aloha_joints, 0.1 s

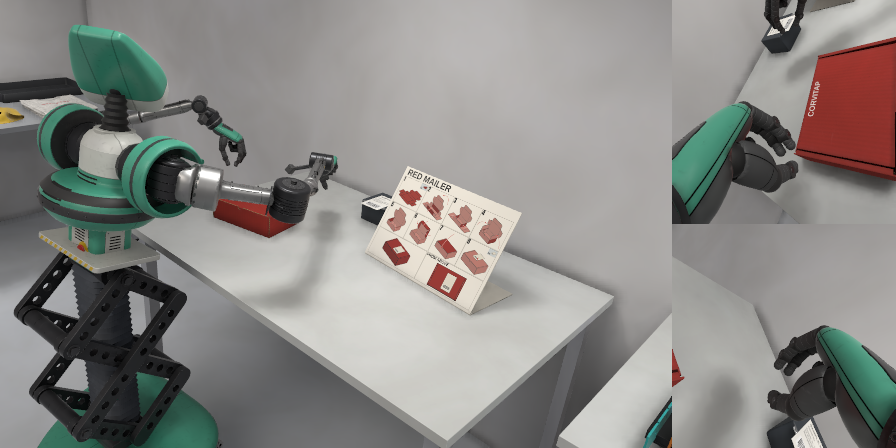R joints 83 47 -76 80 82 -27 -20, 710 -167 150, 47 11 -87, 62 66 42, 26, tips 15 26 125, 24 67 126, 6 67 126, -10 40 66, -21 39 60. L joints 82 50 -64 97 82 -67 -2, 572 139 170, 0 -1 -100, -70 71 -1, 12, tips 15 -33 124, 24 -60 125, 6 -60 125, -10 -40 66, -22 -39 60. Torso joints 220. Base. Camera -749 -1347 858, 72 55 -42, 63 -77 6
[1.435, 0.865, -1.118, 1.690, 1.439, -1.166, -0.032, 0.13, 0.015, -0.033, 0.124, 0.024, -0.060, 0.125, 0.006, -0.060, 0.125, -0.010, -0.040, 0.066, -0.022, -0.039, 0.060, 1.452, 0.821, -1.326, 1.394, 1.438, -0.472, -0.341, 0.27, 0.015, 0.026, 0.125, 0.024, 0.067, 0.126, 0.006, 0.067, 0.126, -0.010, 0.040, 0.066, -0.021, 0.039, 0.060, 0.220, 0.000, 0.000, 0.000]

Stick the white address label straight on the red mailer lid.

[1.435, 0.864, -1.112, 1.677, 1.454, -1.168, -0.064, 0.13, 0.015, -0.034, 0.124, 0.024, -0.061, 0.125, 0.007, -0.060, 0.125, -0.010, -0.041, 0.066, -0.021, -0.039, 0.060, 1.397, 0.864, -1.304, 1.434, 1.131, -0.359, -0.004, 0.28, 0.015, 0.026, 0.125, 0.024, 0.067, 0.126, 0.006, 0.068, 0.126, -0.010, 0.040, 0.066, -0.021, 0.039, 0.060, 0.220, 0.000, 0.000, 0.000]
